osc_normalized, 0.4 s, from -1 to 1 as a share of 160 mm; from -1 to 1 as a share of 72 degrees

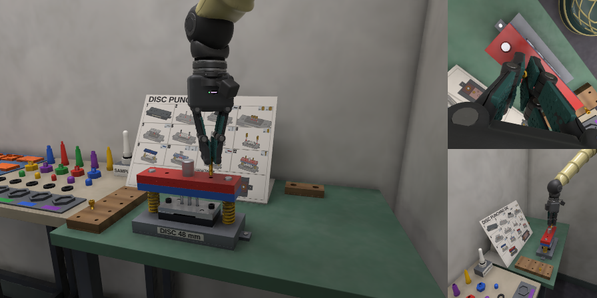R 544 -358 973, -3 0 -100, -30 95 1, 7. Base. Camera 21 -428 1114, 97 8 -24, 8 -100 0

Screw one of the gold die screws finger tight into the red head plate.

[-0.001, -0.001, -0.058, 0.000, 0.000, 0.000, 1.00, 0.000, 0.000, 0.000]
